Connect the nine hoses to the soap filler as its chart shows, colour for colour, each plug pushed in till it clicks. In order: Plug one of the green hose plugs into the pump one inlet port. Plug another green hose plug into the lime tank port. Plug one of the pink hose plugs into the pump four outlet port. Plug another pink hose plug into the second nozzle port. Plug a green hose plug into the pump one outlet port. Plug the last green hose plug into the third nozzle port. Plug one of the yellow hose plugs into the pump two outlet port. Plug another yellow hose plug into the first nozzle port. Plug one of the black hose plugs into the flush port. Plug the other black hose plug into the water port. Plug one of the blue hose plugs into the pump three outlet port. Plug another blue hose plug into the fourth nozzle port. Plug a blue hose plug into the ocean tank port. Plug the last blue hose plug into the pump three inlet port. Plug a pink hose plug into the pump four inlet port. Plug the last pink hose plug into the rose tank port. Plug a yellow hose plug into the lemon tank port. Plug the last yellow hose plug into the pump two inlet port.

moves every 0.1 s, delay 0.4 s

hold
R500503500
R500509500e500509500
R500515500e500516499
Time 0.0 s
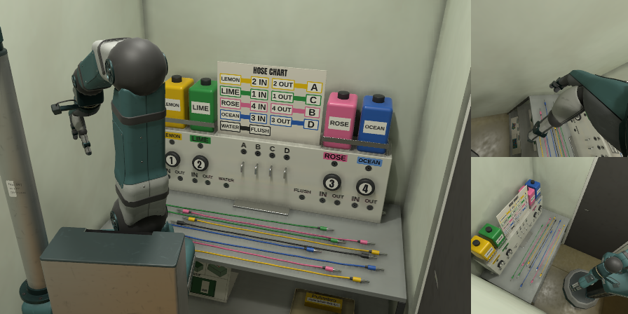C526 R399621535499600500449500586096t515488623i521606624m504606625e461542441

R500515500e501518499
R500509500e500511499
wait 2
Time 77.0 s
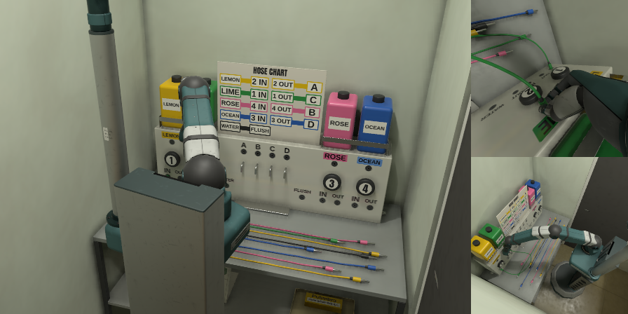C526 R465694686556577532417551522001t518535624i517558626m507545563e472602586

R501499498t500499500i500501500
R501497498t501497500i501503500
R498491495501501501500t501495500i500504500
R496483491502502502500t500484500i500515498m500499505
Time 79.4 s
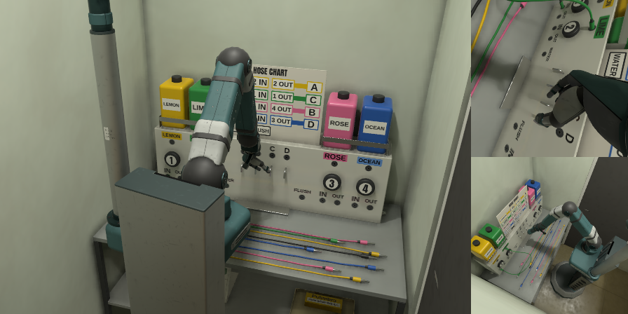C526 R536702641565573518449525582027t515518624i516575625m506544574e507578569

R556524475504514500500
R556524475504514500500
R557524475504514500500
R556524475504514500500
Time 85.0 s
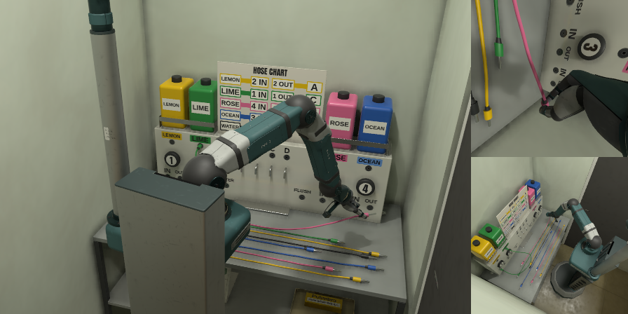C526 R621718604579559487496526596003t515535624i515559626m506545562e546598555

R517448503488489493500
R528460504487489492500t504522491i504476490
R537476506487488492500t503514495i502484494
R540504509487488492500t502513496i502486495
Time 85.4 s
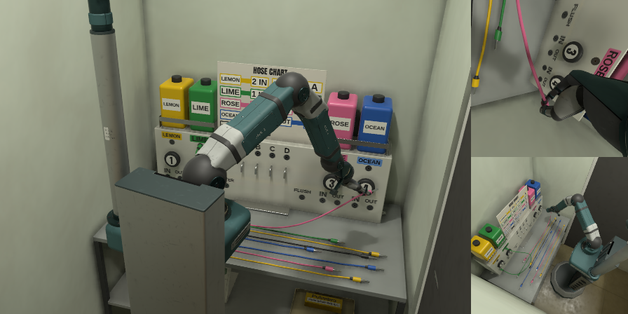C526 R622694605586550492484543589002t515536624i516560626m506545562e539583550

R535529511487488493500t501516495i503484494
R523547511489488493500t501519493i503481492
R511554512490488493500t502521492i504478491
R500556512491488494500t502524490i505476490
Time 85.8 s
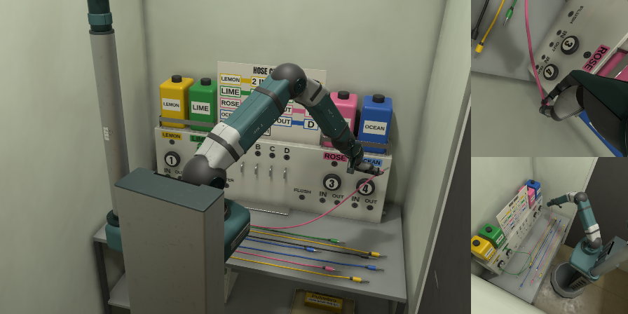C526 R634680608592539498476561576003t516535624i515560626m506545562e541585550

R494556512491488494500t502526489i505474489
R491553511491488495500
R490549510492489495500i505474488
R489544510492489495500
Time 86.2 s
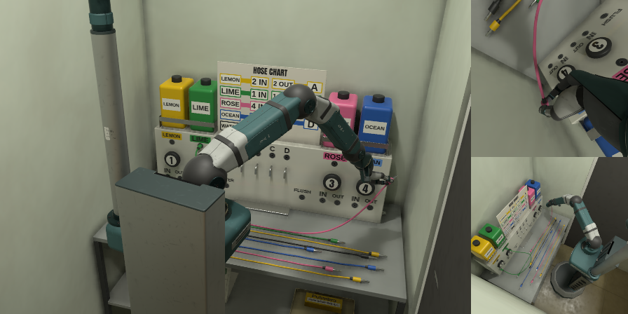C526 R643698613595530509471574560002t516535624i516560626m506545562e549603555

R489540509491489495500
R491534508491489496500t501522491i504477490
R492530507491489496500t500515495i502484494
R493525506491489496500t500512496i502487496
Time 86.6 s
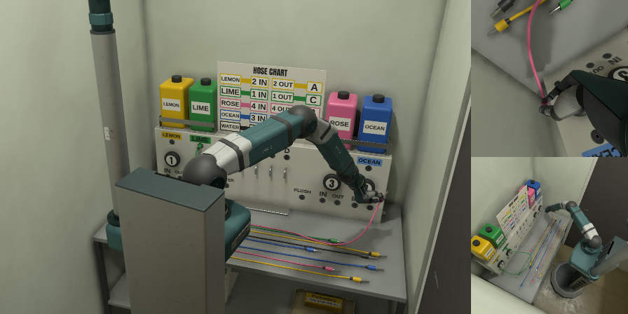C526 R640719618595525521468583546002t516535624i516560626m506545562e550619559

R494521505490488496500
R496515505489488496500t500512496
R497511504489488496500
R499505502493492497500
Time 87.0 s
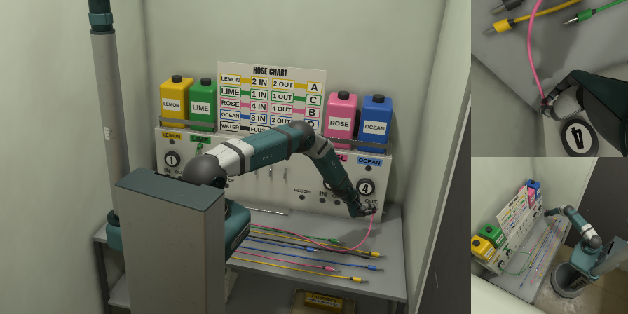C526 R636733621592522533468590530003t516535624i515560626m506545562e550630561

hold
R500500500
R500500500500500500500
hold
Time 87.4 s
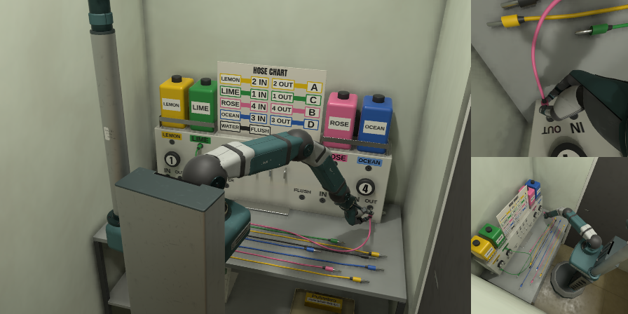C526 R635739623587522545470595511003t516535624i516560626m506545562e550635561

hold
hold
hold
hold
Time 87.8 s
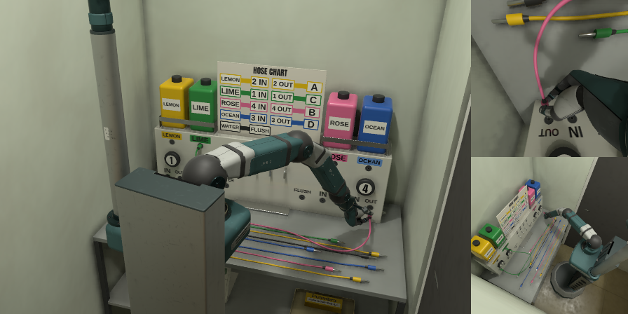C526 R635739624586522546470595510003t516535624i516560626m506545562e550635561

R501499504499501504500t500515495i503483494
R501498508499503507500i503482494
R502498509t500516495
R502500505500501502500
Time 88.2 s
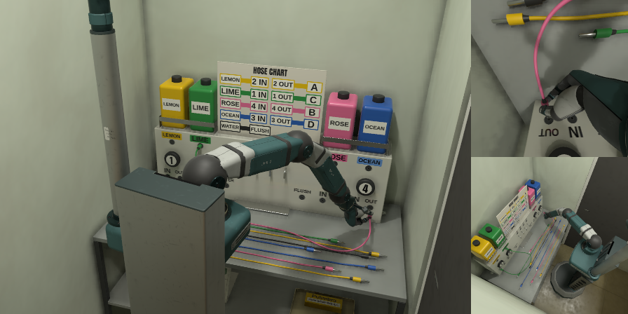C526 R635739623586522546470595510003t516535624i516560626m506545562e550635561

R502500503
R502500503
R502499505500499500500
R501499504
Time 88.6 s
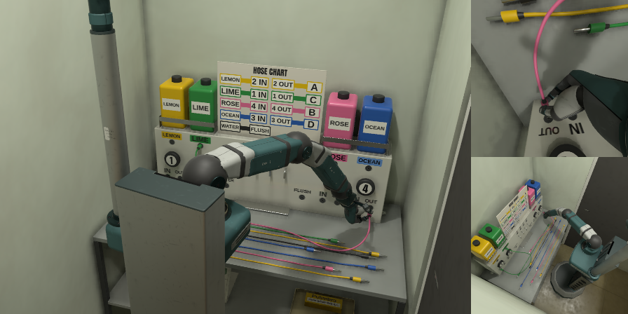C526 R635739626586528543465593509003t515535624i516560626m506545562e549637562

R501499504
R501499503
R500499502
hold
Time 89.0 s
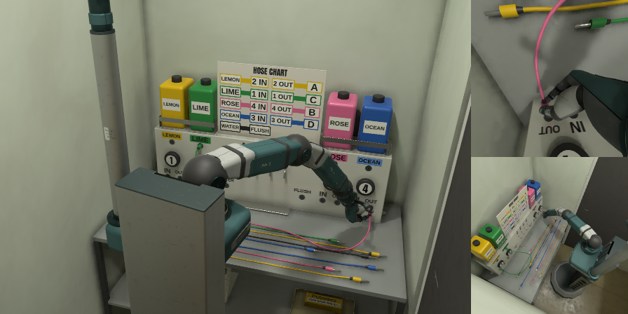C526 R636739628586529543464593509003t515535624i516560626m506545562e549639562

hold
hold
R501501501
hold
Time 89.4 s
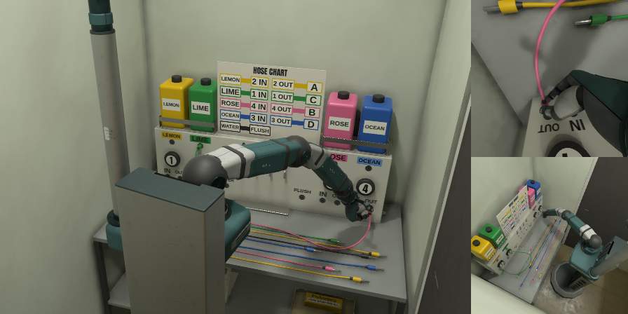C526 R636738629585529543464593509003t515535624i516560626m506545562e548639562

R501501502
R500500502
R501500503
R501499505
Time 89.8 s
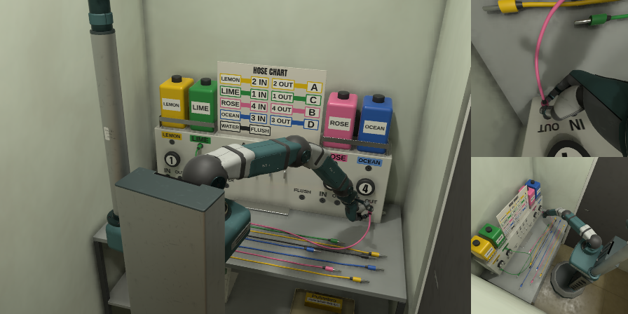C526 R636738629585528543464593509003t514535624i516560626m506545562e548640562

R501499504500499500500t502518493i503481492
Rt503521492i504478491
Rt503525490i505475489
R501500502500500500500t503528488i504472487
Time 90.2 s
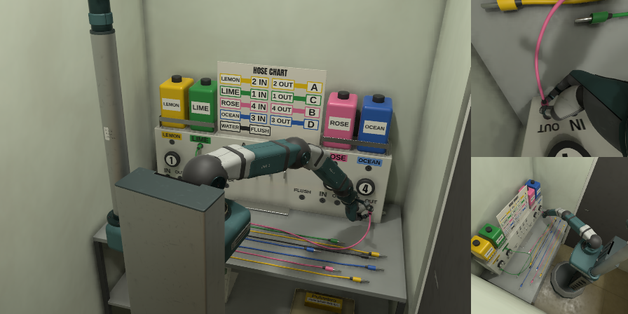C526 R636739630585529543464593509003t515535624i516560626m506545562e548642562

Rt502530486i503469484
Rt503533483i507466482
hold
Rt503533484
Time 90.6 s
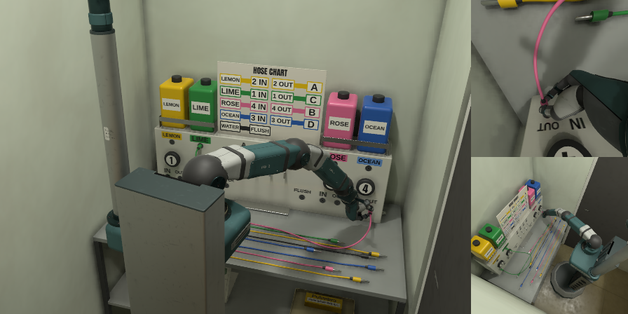C526 R636738630585529544464593509002t516535624i516560626m506545562e548642562

Rt504538479i508461477
R501499503t505539478i509460475
R501499505
R502498507
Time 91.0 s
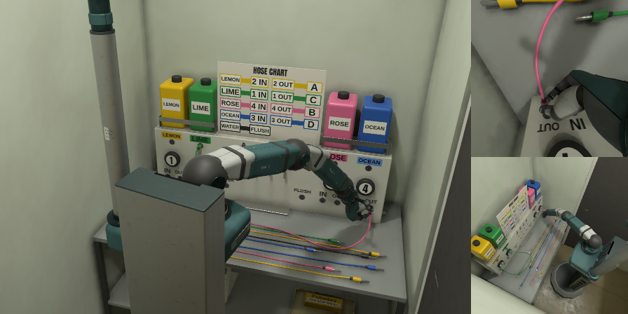C526 R637739630585529544464593508002t516536624i516560626m506545562e548642562

R502498508t505539478i509460475
R502498507500499499500
R502498507
R503498509
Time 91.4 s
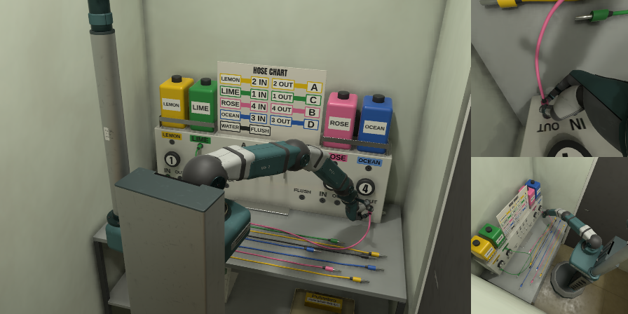C526 R637739631585529544464593508001t516536624i516559626m506545562e548643562

R503497510
R505497511
R505497512
R505496512501499499500
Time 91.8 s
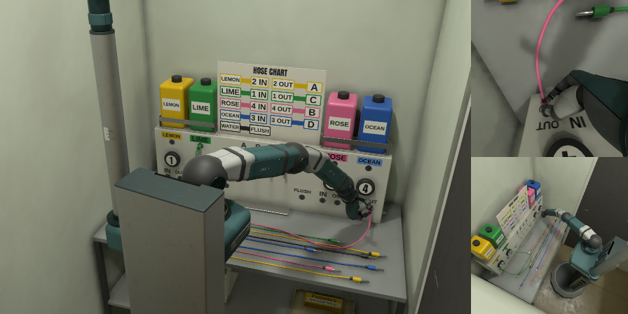C526 R637739632585529544464593508001t517536624i516559626m506545562e547646562

R505497513
R504498510
R503498507
hold
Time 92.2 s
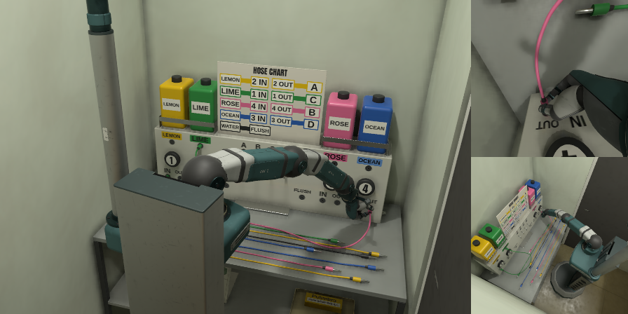C526 R638738634584530545463593507001t518536624i516560626m506545562e546649562

hold
R502499502t502534483i507464481
R500498498501500499500t500515494i502484494
R500498498t500499500i500501500
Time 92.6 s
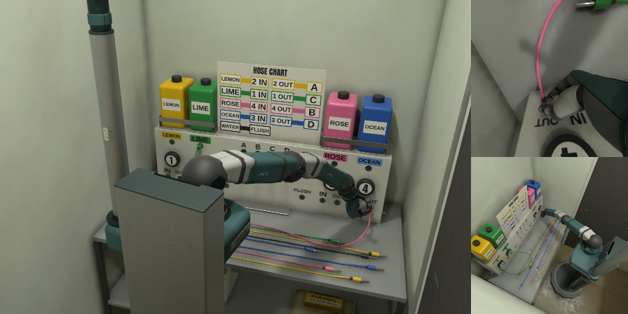C526 R638739635584530545463593507001t518536624i516559626m506545562e546653562

R498498498501501500500t501497500i500502500
R491496496502503502500t501496500i500504500
R482494494503506505500t500485500i500512499m500499504
R472492493505510508500t498484500i500515499
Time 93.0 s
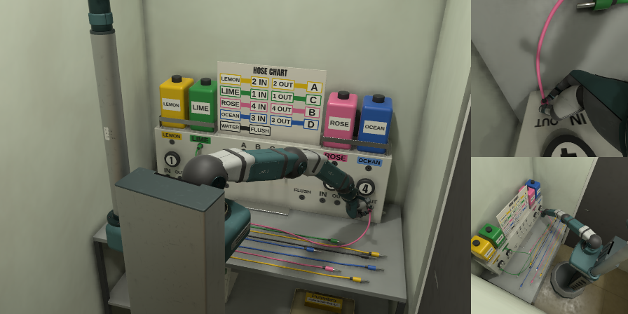C526 R638738635585529545464593508003t517535624i515561626m506545562e547648563

R463492492507513511500t498488500i500510499m500499508
R455493495508515513500i500504500m500499507
R449495499509517514500m500500506
R444497502510519515500m500500504
